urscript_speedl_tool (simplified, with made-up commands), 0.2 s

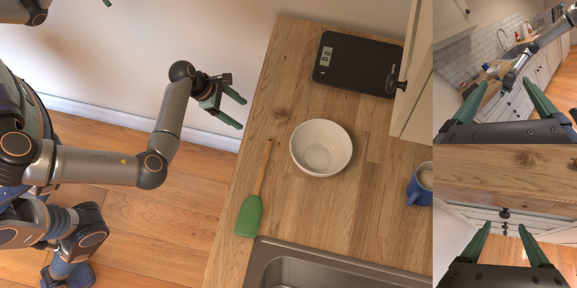R 67 1664 945, 64 76 -5, -16 7 -98, 62. L -222 1355 1108, 61 21 -77, -78 37 -51, 80. Camera 1740, 0 89 46, 100 0 0

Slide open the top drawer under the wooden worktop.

right: speedl(in_tool([0.022, -0.005, 0.098, -0.08, -0.01, -0.01]), a=5)
right: rq_move(83)
left: speedl(in_tool([0.000, 0.000, 0.000, 0.00, 0.00, 0.00]), a=5)
left: rq_move(0)
